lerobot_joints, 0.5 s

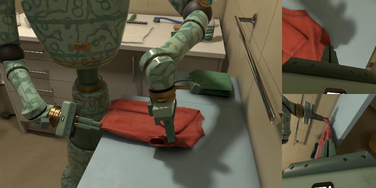R joints 7 8 -28 74 121 -48 -44, 418 26 29, 40 91 -9, 55 -33 -77, 3. L joints 62 31 -78 78 77 -95 145, 543 229 63, 23 17 -96, 91 -39 14, 3. Torso joints 477. Base. Camera 1010 45 539, -81 17 -56, 20 98 0
{"right_j1.pos": 7.1, "right_j2.pos": 8.2, "right_j3.pos": -27.8, "right_j4.pos": 74.2, "right_j5.pos": 121.3, "right_j6.pos": -48.5, "right_j7.pos": -43.5, "right_grip.pos": 3, "left_j1.pos": 61.9, "left_j2.pos": 30.9, "left_j3.pos": -77.9, "left_j4.pos": 77.8, "left_j5.pos": 77.5, "left_j6.pos": -94.9, "left_j7.pos": 145.2, "left_grip.pos": 2, "t1.pos": 477.5, "forward.pos": 0.0, "left.pos": 0.0, "turn_left.pos": 0.0}

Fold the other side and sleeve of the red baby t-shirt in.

{"right_j1.pos": 4.6, "right_j2.pos": 7.3, "right_j3.pos": -26.1, "right_j4.pos": 78.7, "right_j5.pos": 115.5, "right_j6.pos": -49.0, "right_j7.pos": -57.6, "right_grip.pos": 0, "left_j1.pos": 60.7, "left_j2.pos": 37.8, "left_j3.pos": -77.3, "left_j4.pos": 89.6, "left_j5.pos": 75.8, "left_j6.pos": -95.1, "left_j7.pos": 150.3, "left_grip.pos": 5, "t1.pos": 477.5, "forward.pos": -0.2, "left.pos": 0.0, "turn_left.pos": 0.0}
